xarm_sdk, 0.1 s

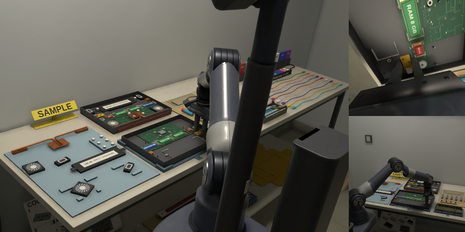R 488 -421 32, 0 0 -100, 100 0 0, 28. Base. Camera -409 768 809, 59 -67 -44, -71 -70 10
arm.set_servo_cartesian([487.5, -420.6, 31.8, 179.9, -0.1, 90.3])
arm.set_gripper_position(218)
base.move(0.0, 0.0, 0.0)

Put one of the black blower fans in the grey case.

arm.set_servo_cartesian([487.5, -420.5, 34.4, 179.8, 0.0, 90.3])
arm.set_gripper_position(295)
